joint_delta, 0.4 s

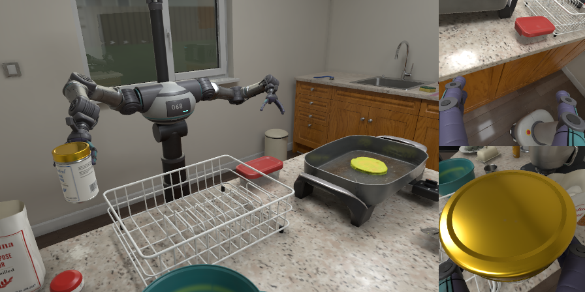R joints 138 53 24 69 84 31 -41, 487 -466 236, 75 -37 -55, -44 -90 0, 70, tips 0 -41 97, 8 41 97, -8 39 97. L joints 138 116 66 105 115 76 -124, 276 383 174, 63 -51 -59, -52 -84 17, 83, tips 0 50 96, 8 -49 97, -8 -49 97. Torso joints 389. Camera 1235 -535 525, -78 51 -37, 56 83 -4

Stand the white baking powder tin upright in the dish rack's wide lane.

R507495543601531451418485t500532497i500473499m500475499
